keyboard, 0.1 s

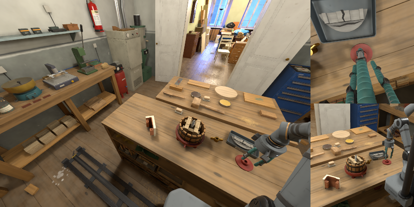R 597 691 264, 0 100 0, 100 0 -9, 60. Base. Camera 760, 0 66 75, 100 0 0

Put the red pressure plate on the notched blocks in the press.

-
